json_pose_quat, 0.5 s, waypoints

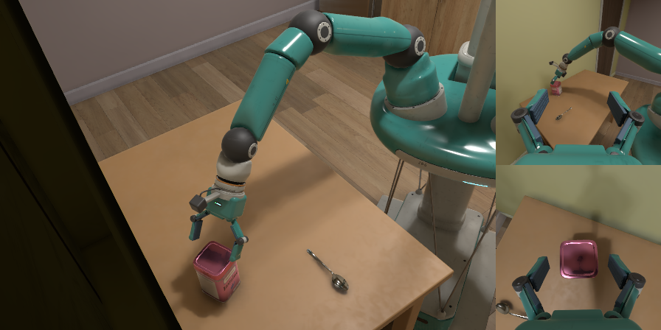R 727 -362 139, 58 -2 -82, -3 -100 0, 96. L 403 71 395, 26 -96 -7, -97 -25 -7, 96. Camera 1115 51 890, -58 -44 -68, -53 85 -10
{"right": {"position": [0.727, -0.362, 0.139], "rotation": [0.006, 0.953, -0.016, 0.302], "gripper": 0.096}, "left": {"position": [0.403, 0.071, 0.395], "rotation": [0.397, 0.563, -0.466, 0.555], "gripper": 0.096}}

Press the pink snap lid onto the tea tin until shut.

{"right": {"position": [0.689, -0.361, 0.192]}, "left": {"position": [0.402, 0.071, 0.395], "rotation": [0.396, 0.563, -0.467, 0.555]}}
